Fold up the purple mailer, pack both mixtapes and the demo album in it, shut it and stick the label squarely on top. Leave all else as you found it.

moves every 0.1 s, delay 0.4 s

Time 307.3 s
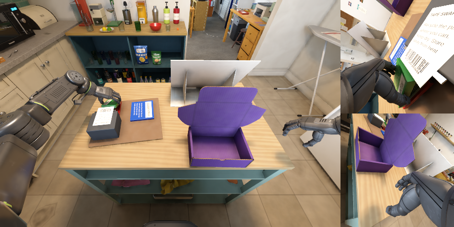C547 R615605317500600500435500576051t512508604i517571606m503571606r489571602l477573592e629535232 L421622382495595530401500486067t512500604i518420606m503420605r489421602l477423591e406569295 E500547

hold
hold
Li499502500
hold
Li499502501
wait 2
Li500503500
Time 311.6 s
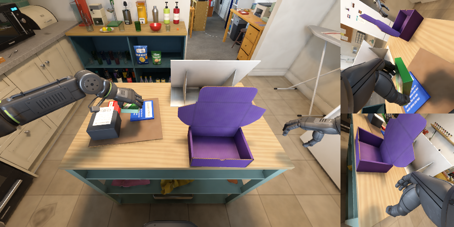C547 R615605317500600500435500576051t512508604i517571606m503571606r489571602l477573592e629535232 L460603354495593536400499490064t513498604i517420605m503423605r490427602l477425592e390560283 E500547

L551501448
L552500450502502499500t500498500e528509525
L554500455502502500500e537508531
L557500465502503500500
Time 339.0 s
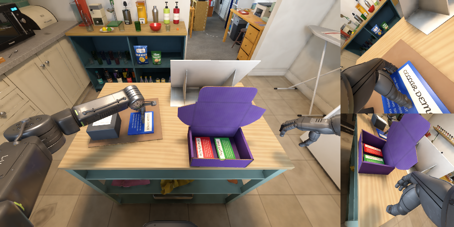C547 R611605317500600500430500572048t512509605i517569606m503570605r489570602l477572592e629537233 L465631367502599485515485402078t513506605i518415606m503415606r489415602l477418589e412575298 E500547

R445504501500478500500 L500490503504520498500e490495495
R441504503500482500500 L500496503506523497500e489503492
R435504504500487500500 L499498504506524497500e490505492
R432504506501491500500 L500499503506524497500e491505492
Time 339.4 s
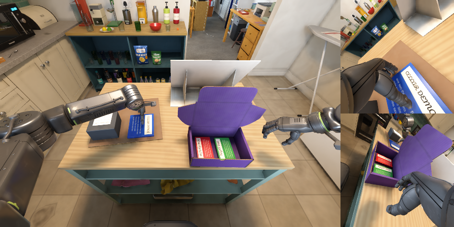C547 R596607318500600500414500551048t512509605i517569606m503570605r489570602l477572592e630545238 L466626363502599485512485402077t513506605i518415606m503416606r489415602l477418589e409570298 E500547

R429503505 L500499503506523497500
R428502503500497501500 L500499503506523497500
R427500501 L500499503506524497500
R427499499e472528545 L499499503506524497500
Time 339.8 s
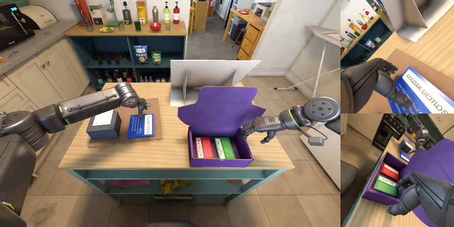C547 R579608319500600500405500532048t512509605i517569606m503570605r489570602l477572592e629562247 L466624365502599490491490401077t513506605i518415606m503416606r489415602l477418589e406570295 E500547

R427499499e471517547 L500499503506524497500
R427499498501500500500e468511548 L500499504506524497500
R428499499e464508549 L500499504507524497500
R429499499501501501500e460507547 L500499504507524497500
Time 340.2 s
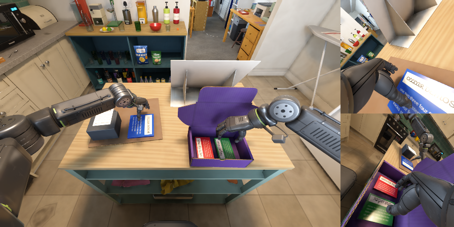C547 R553610320500600499403500525048t512509605i517569606m503570605r489570602l477572592e622577260 L467624366503600496461498408077t513506605i518415606m503416606r489415602l477418589e403571293 E500547

R432501503503505502500e458511541 L500499503506523497500
R436503508505510503500e457514534 L501499503506524497500
R440506513507515505500 L501499503506524497500
R443507516509519506500 L501499503506524497500
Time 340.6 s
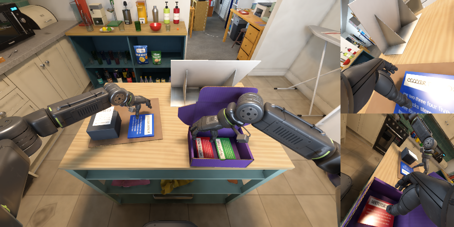C547 R529610320501600499403501525048t512509605i517569606m503570605r489570602l477572592e612582276 L467623368506600502437505423077t513506605i518415606m503416606r489415602l477418589e403571292 E500547

R445508518510521506500 L501499503507524497500
R446508520511522506500 L501499503507524498500
R447511519510521506500 L501499503507524498500
R447514518510518506500 L501499504506524498500
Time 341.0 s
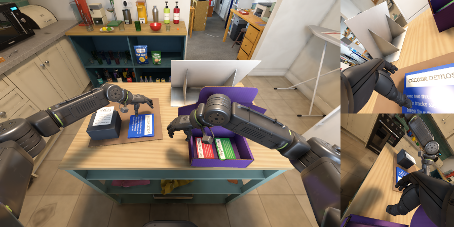C547 R507610322499600504406498534048t512509605i517569606m503570605r489570602l477572592e597586288 L468623370510599507418512443077t513506605i518415606m503416606r489415602l477418589e404573292 E500547

R448519515508515505500 L501499504506524497500
R450524514507512503500 L501499503506524497500e527497516
R456524511505510502500 L501499502505521498500
R466520508504507502500 L501499502504516499500
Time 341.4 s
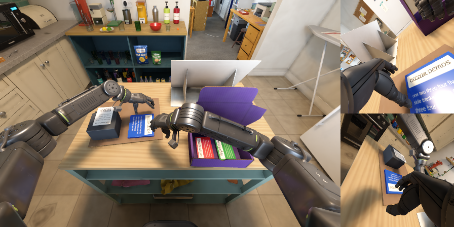C547 R489613329495599515417487554048t512509605i517569606m503570605r489570602l477572592e581594294 L468623371515598511407518469077t513506605i518415606m503416606r489415602l477418589e409577294 E500547

R479513504 L501499501503511500500
R491508502502502501500
R498504500
hold
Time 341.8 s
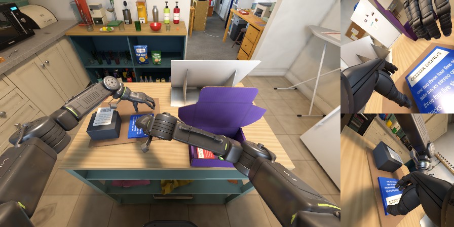C547 R471620334494597523427480565048t512509605i517569606m503570605r489570602l477572592e563600294 L468623373522597512403523496077t513506605i518415606m503416606r489415602l477418589e416577298 E500547

hold
hold
hold
hold
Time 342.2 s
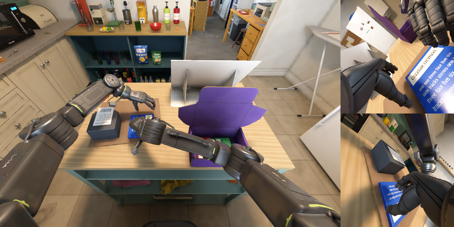C547 R466623336493596526430477567048t512509605i517569606m503570605r489570602l477572592e558602293 L468623373524596512403523507077t513506605i518415606m503416606r489415602l477418589e420576301 E500547

R502499499 L503499498
hold
R502499499
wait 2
L501499498
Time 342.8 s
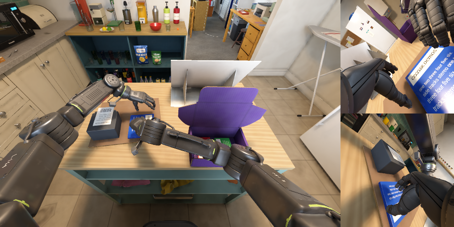C547 R466623336493596526430477567048t512509605i517569606m503570605r489570602l477572592e558602293 L468623373523596512403523506077t513506605i518415606m503416606r489415602l477418589e420576301 E500547

hold
R501500500 L501500499t500495500i500502500m500504500r500504500l500505502
R500502501 L501501500t500489500i500508500m500510500r500510500l500510503
R498505502 L501504501t500489500i500509500m500511500r500511500l500506502
R496507504500501500500 L500507502t500490499i500509499m500511499r500511500l499504500
R496509505 L500509503500501500500t500496500i500508500m500505500r500504500l499500499
R496510505 L500510503t500497500i500503500m500503500r500504500l499499499
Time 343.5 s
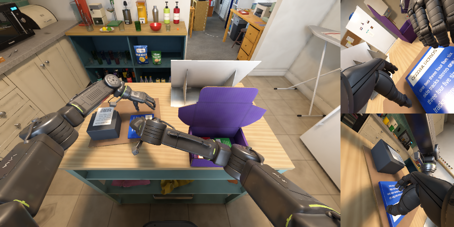C547 R466623336493596526430477567048t512509605i517569606m503570605r489570602l477572592e558602293 L469623373523596512403523506076t513505605i518416606m503416606r489416602l477419589e420576301 E500547

R497510504 L500510502t500497500l499498499
R498511502 L501510500t500487499i500504500m500503500l499498499
R499511501 L501510499t500499500i500499500m500501500l499497499
R500510500 L501510497t500502500i500501500l500498499
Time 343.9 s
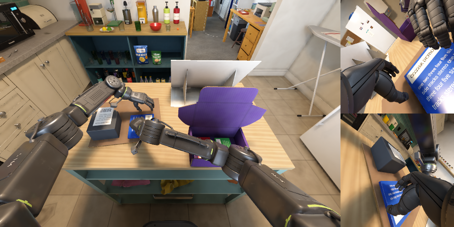C547 R465626338494596526430477568048t512509605i517569606m503570605r489570602l477572592e556603292 L469626374524596512403523507051t513492604i518428606m504429605r489428602l478430593e423577302 E500547

R501508502 L501508496l499497498
R501504504 L501504493l499497498
R500502505 L501501492l499497498
R500501506 L501500491l499497498
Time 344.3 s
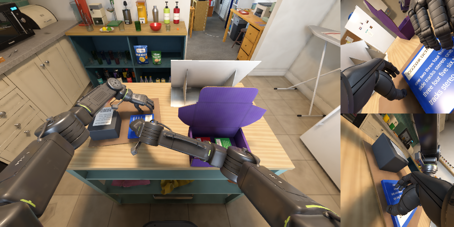C547 R464630339494596526430477568048t512509605i517569606m503570605r489570602l477572592e555604292 L468630375524596512403523507043t513486604i518430606m504431605r489430602l478431593e427578303 E500547

R500501506 L501500492l499497498
Ll499497498
R501500503t498504500 L501499497l499497498
R501497502t497505500 L501496498l499497498
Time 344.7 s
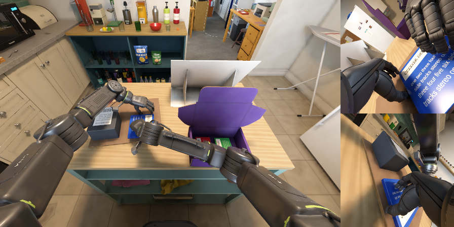C547 R464631340494596526430477568050t514507604i517569606m503570605r489570602l477572592e555604292 L469632374523596512403523507048t512491604i518430606m504431605r489430602l478431593e426579302 E500547

R501491501 L501489498l499497498
R501481500t497505500e501492508 L501480498t502500501l499497498
R501469499t498506500e500487511 L501468498t503500501l499497498
R501457499t498506500e499482514 L501457497t504499500l499497498
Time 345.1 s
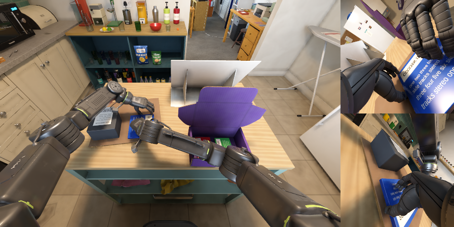C547 R464631342494597525430478568051t514506604i517569606m503570605r489570602l477572592e554603292 L469632373523597512403523507048t511491604i518430606m504431605r489430602l478431593e423580301 E500547

R502450499e500476518 L500450498t505498500l499497498
R503450500500499500500e504467523 L498451497500499500500l499497498e486478501
R507457498500497500500e513462524 L496459495500497500500t505497500l499497498
R514469495500495500500t497505499e522464520 L493470488500494500500t506497500l499497498
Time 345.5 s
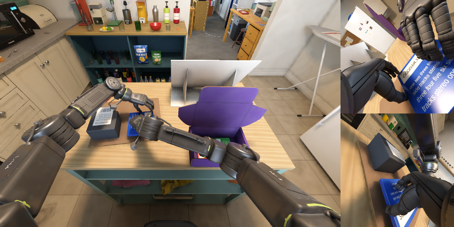C547 R464625342494596526430477568049t513508605i517569606m503570605r489570602l477572592e555601293 L469625372523596512403523507050t510493605i518430606m504431605r489430602l478431593e421578300 E500547

R521481488499492499500t497506499e532470513 L492482477500492500500t506496500l499497498
R528490479499490499500e539478506 L493491464500490501500l499497498
R532495473499489499500e542486499 L495496453499489501500t506496500l499497498
R533498471499488499500t498508500 L497498445499489501500
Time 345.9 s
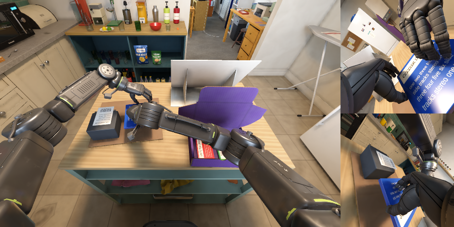C547 R465610341493596526429477567049t513508605i517569606m503570605r489570602l477572592e556592300 L468609372523596513403522506050t511493605i518430606m504431605r489430602l478431593e415571300 E500547

R533499472499488499500 L499499441499489500500t507495500
R531499473499488499500 L501499439499489500500l499497498
R528499474499488499500t499509500 L503500438499489500500
R525499475499488499500t500510500 L505499437499489500500t506493500
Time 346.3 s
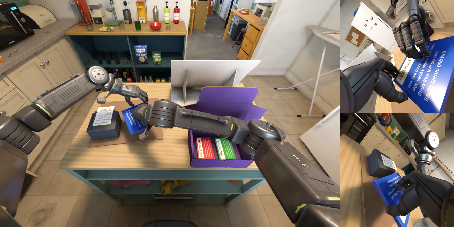C547 R473607335491596525423478559050t512507604i517569606m503570605r489570602l477572592e568584303 L465606361520597515402521494050t511493604i518430606m504431605r489430602l478431593e402570291 E500547

R522500477499488499500t501510500 L507500437499489500500
R519500479499489499500t502510500 L509499439499490500500
R515500482499490499500t503510500 L509499447499491500500t503492500
R510500487499493499500t504510499 L508499463t502491500l499497499
